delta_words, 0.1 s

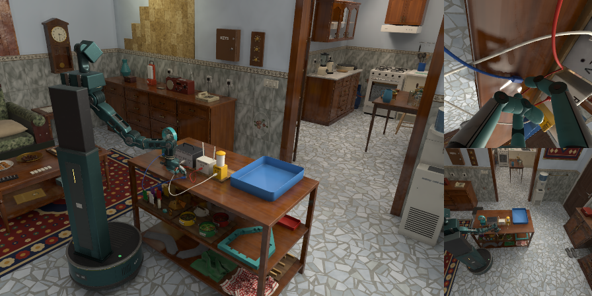R -244 1004 1918, 47 83 29, 71 -56 43, 34, tips 0 30 106, 20 11 152, -20 12 153. Base. Camera 1040, 1 39 92, 100 -3 0

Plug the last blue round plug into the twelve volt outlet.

R left 1 down 13 away 1 cw 1 close 1t500500500i500500500m500500500
